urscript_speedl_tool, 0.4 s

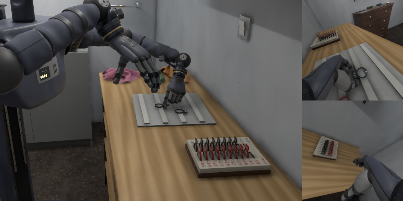R -34 313 852, 0 100 0, 95 0 -32, 96, tips 15 -12 123, 21 106 124, 4 106 125, -13 107 122, -28 104 102. L 82 600 1372, -38 92 -6, -11 2 99, 16, tips 15 -25 124, 15 -69 125, 6 -43 74, -10 -40 66, -21 -39 60. Base. Camera 627, 1 39 92, 100 -3 0

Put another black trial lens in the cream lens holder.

speedl(in_tool([0.000, 0.000, 0.000, 0.00, 0.00, 0.00]), a=5) # right
rq_move(0) # right
set_thumb([0.000, 0.000, 0.000]) # right
set_index([0.000, 0.000, 0.000]) # right
set_middle([0.000, 0.000, 0.000]) # right
set_ring([0.000, 0.000, 0.000]) # right
set_little([0.000, 0.000, 0.000]) # right
speedl(in_tool([-0.005, -0.001, 0.008, 0.00, -0.05, 0.00]), a=5) # left
rq_move(238) # left
set_thumb([0.001, -0.017, 0.000]) # left
set_index([0.000, 0.016, 0.000]) # left
set_middle([0.000, 0.000, 0.000]) # left
set_ring([0.000, 0.000, 0.000]) # left
set_little([0.000, 0.000, 0.000]) # left
set_base([0.000, 0.000, 0.000])
